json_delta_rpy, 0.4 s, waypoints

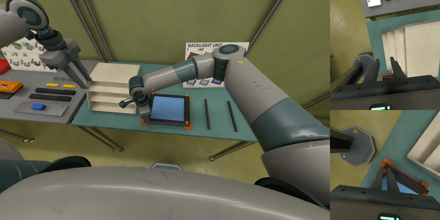R 424 148 55, -1 0 -100, 91 41 -1, 14. L 475 420 268, 0 0 -100, 100 0 0, 40. Base. Head 6 57. Camera 125 10 637, 54 5 -84, 10 -100 0

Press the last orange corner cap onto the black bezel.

{"right": {"position": {"x": -0.2, "y": -0.3, "z": -9.6}, "rotation": {"roll": 0.1, "pitch": -0.2, "yaw": 0.0}, "grip": 0.07}, "left": {"position": {"x": -0.2, "y": 0.6, "z": -0.2}, "rotation": {"roll": 0.3, "pitch": 0.1, "yaw": 0.1}}, "base": {"forward": 0.6, "left": -0.2, "turn_left": 0.0}, "head": {"pan": -0.2, "tilt": -0.1}}
